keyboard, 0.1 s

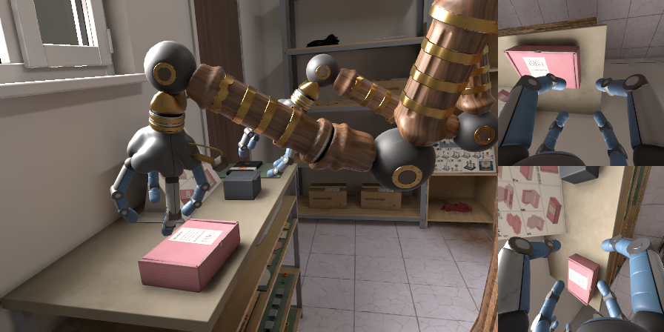R 16 248 1034, -60 79 15, 37 44 -82, 109, tips 0 -64 179, 65 0 179, 0 64 178, -64 0 179. L -192 258 695, -24 94 24, 38 32 -87, 83, tips 0 51 179, 52 0 179, 0 -52 179, -52 0 179. Base. Camera 454, -2 25 97, 100 8 0

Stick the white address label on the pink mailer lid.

esc
